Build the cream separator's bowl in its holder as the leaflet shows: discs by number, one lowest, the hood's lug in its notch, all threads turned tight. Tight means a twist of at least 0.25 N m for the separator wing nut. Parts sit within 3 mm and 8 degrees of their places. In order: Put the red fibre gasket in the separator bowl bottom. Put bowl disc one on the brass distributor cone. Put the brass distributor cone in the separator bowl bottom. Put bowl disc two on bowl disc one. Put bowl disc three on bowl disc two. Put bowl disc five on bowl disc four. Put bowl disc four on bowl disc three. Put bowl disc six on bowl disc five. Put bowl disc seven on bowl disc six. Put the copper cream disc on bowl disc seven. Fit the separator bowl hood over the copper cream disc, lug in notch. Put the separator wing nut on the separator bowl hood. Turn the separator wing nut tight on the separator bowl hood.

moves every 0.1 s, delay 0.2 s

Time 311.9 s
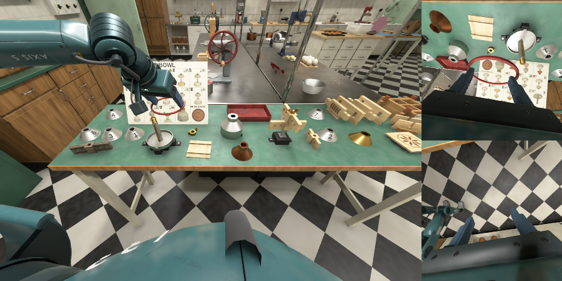C544 R679579285500600500600500505080e634536226 L464560351512583554402500521075e389513289

B507500503
B508500503
B508500503
B509500503
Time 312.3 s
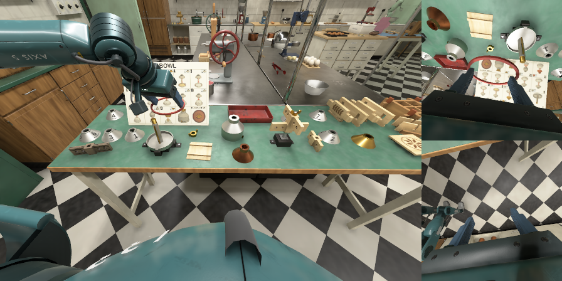C544 R679579285500600500600500505080e634537226 L464560351512583554402500521075e389513289

B510500503
B510500503
B510500504
B510500504
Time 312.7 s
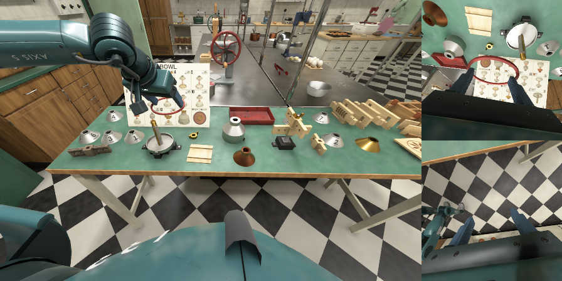C544 R679579285500600500600500505080e634537225 L464560351512583554402500521075e389513289

B510500504
B511500504
B511500504
B510500504
